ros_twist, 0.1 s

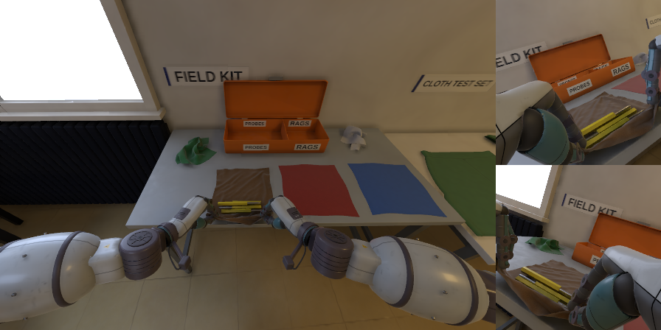R 515 -67 871, 33 38 -86, 87 22 43, 0, tips 22 51 153, 31 66 156, 6 61 154. L 514 122 871, 34 -37 -87, -88 21 -43, 0, tips 15 -51 154, 26 -65 155, 6 -66 155. Base. Head 0 45. Camera 197 0 1446, 71 0 -71, 0 -100 0

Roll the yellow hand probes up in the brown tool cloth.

right_twist: {linear: {x: 0.022, y: -0.009, z: 0.010}, angular: {x: 0.00, y: 0.42, z: -0.01}}
right_gripper: {position: 0.000}
right_thumb: {thumb_x: 0.000, thumb_y: 0.000, thumb_z: 0.000}
right_index: {index_x: 0.000, index_y: 0.000, index_z: 0.000}
right_middle: {middle_x: 0.000, middle_y: 0.000, middle_z: 0.000}
left_twist: {linear: {x: 0.024, y: -0.002, z: 0.008}, angular: {x: -0.02, y: 0.43, z: 0.05}}
left_gripper: {position: 0.000}
left_thumb: {thumb_x: 0.000, thumb_y: 0.000, thumb_z: 0.000}
left_index: {index_x: 0.000, index_y: 0.000, index_z: 0.000}
left_middle: {middle_x: 0.000, middle_y: 0.000, middle_z: 0.000}
cmd_vel: {linear: {x: 0.000, y: 0.000}, angular: {z: 0.00}}
head: {pan: 0.00, tilt: 0.00}
